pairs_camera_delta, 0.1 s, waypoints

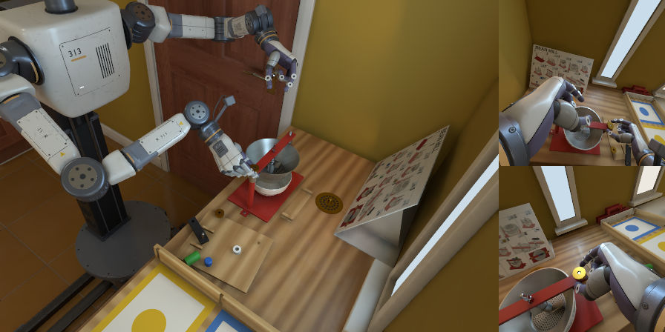R 10 7 953, 63 43 64, 24 68 -69, 21, tips 10 23 123, 16 73 125, 7 44 65, -10 42 58, -22 41 53. L 84 -233 951, -23 97 -11, -97 -22 13, 19, tips 15 -23 125, 15 -71 125, 7 -43 74, -10 -40 66, -21 -39 60. Base. Camera 1686, 8 -72 -69

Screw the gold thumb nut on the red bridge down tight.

R: position x=+0 y=-1 z=+0 rotation rx=+0.2 ry=-0.3 rz=-0.1 grip=+4 thumb thumb_x=+5 thumb_y=-3 thumb_z=+2 index index_x=-1 index_y=+1 index_z=+0 middle middle_x=+0 middle_y=+0 middle_z=+8 ring ring_x=+0 ring_y=-2 ring_z=+5 little little_x=+0 little_y=-1 little_z=+3 | L: position x=+0 y=+0 z=-1 rotation rx=+0.3 ry=+0.0 rz=+0.0 grip=-1 thumb thumb_x=+0 thumb_y=+0 thumb_z=+0 index index_x=+0 index_y=+1 index_z=+0 middle middle_x=+0 middle_y=+0 middle_z=+0 ring ring_x=+0 ring_y=+0 ring_z=-1 little little_x=+0 little_y=+0 little_z=-1 | base forward=+0 left=+0 turn_left=+0.0
